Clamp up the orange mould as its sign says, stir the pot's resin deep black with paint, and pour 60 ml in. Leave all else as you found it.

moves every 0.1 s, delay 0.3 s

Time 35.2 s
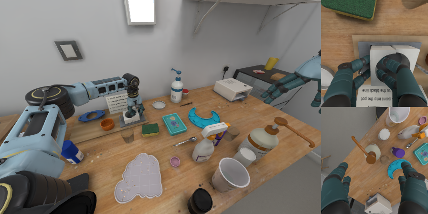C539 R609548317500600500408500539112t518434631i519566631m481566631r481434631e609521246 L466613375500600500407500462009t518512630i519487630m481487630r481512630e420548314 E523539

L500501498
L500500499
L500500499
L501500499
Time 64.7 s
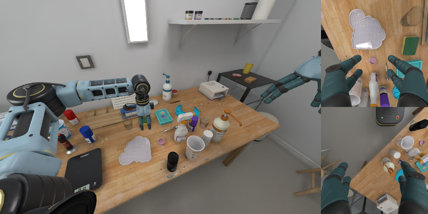C539 R609548318500600499408500539112t518434631i519566631m481566631r481434631e609521246 L486603344500600501485499599052t519534631i519467631m481467631r481534631e416544311 E523539

L546503454500512499500t500501500e538494514
L545502454499511499500
L543503455499511499500
L537508461499509499500
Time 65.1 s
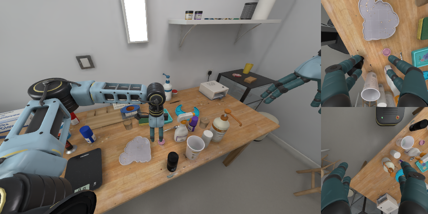C539 R609548318500600500408500539112t518434631i519566631m481566631r481434631e609521246 L502604328499600501499499600059t519537631i519462631m481462631r481538631e425543316 E523539

L528513470500507499500
L516514482
L507511492
hold
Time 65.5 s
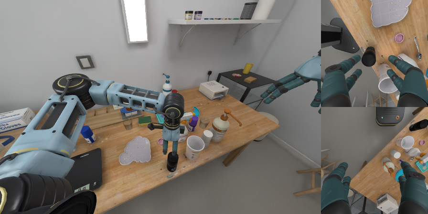C539 R609548318500600500408500539112t518434631i519566631m481566631r481434631e608521247 L516606314500600500511500599059t519538631i519462631m481462631r481538631e439541320 E523539

L499502499
hold
hold
hold
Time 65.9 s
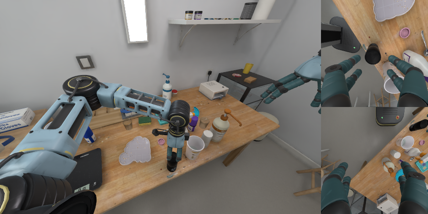C539 R609548318500600500408500539112t518434631i519566631m481566631r481434631e608521246 L519610311500600500513500599059t519538631i519462631m481462631r481538631e444543321 E523539

hold
hold
L498500500
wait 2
L499500499
hold
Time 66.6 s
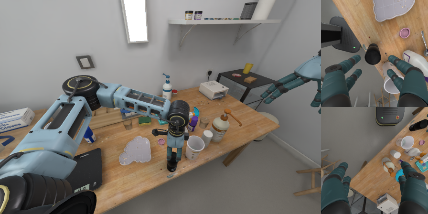C539 R609548318500600500408500539112t518434631i519566631m481566631r481434631e608521246 L519610311500600500513500599059t519538631i519462631m481462631r481538631e444543321 E523539

hold
L500504498
L500510497
L500519496499501500500
L500525495
L500526496
